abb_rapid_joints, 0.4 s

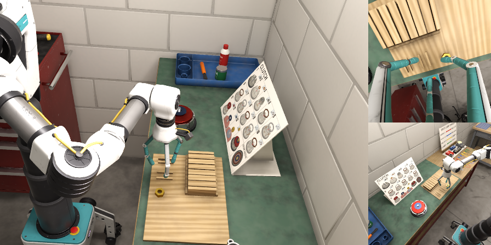R joints 67 40 -86 116 69 -88 -148, 499 -114 87, 0 0 -100, -74 -68 0, 70, tips 0 -41 200, 36 21 199, -36 21 199. Torso joints 499. Base. Camera 531 -932 977, 2 77 -64, 100 2 7
MoveAbsJ [66.9,40.5,-85.8,115.7,69.2,-87.9,-147.5], vmax, fine, tool0;
g_MoveTo 70.1;
Set_thumb [0.0,-41.2,199.7];
Set_index [36.0,20.7,199.4];
Set_middle [-36.0,20.9,199.1];
Set_torso [498.7];
Set_base [0.0,0.0,0.0];

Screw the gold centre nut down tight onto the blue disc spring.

MoveAbsJ [64.7,48.5,-86.2,117.3,67.9,-84.3,-154.2], vmax, fine, tool0;
g_MoveTo 70.6;
Set_thumb [0.0,-41.1,199.7];
Set_index [36.8,20.7,199.5];
Set_middle [-35.8,20.9,199.2];
Set_base [0.0,-0.1,0.0];
